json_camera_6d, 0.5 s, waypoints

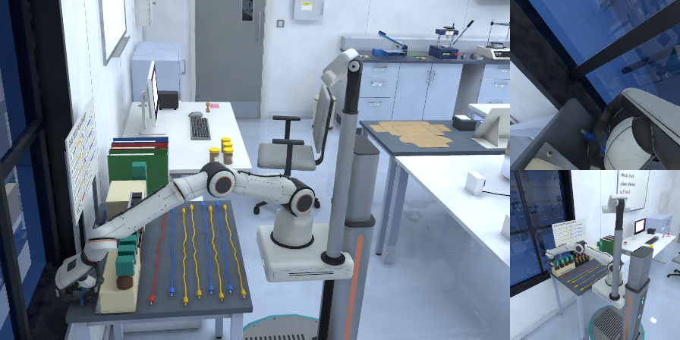R -583 434 1715, 6 71 70, -98 16 -8, 0, tips 24 52 155, 26 80 156, 9 62 93, -14 58 82, -31 58 75. Base. Camera 1109, 4 -92 -40
{"arm": {"position": [-0.583, 0.434, 1.715], "rotation": [0.167, 0.681, -0.713, -0.984, 0.161, -0.076], "gripper": 0.000, "thumb": [0.024, 0.052, 0.155], "index": [0.026, 0.080, 0.156], "middle": [0.009, 0.062, 0.093], "ring": [-0.014, 0.058, 0.082], "little": [-0.031, 0.058, 0.075]}, "base": [0.000, 0.000, 0.000]}

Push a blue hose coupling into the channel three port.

{"arm": {"position": [-0.584, 0.448, 1.693], "rotation": [0.147, 0.686, -0.713, -0.989, 0.105, -0.103], "gripper": 0.000, "thumb": [0.028, 0.075, 0.142], "index": [0.030, 0.060, 0.143], "middle": [0.009, 0.064, 0.089], "ring": [-0.014, 0.062, 0.079], "little": [-0.030, 0.059, 0.073]}, "base": [0.000, 0.000, -0.001]}
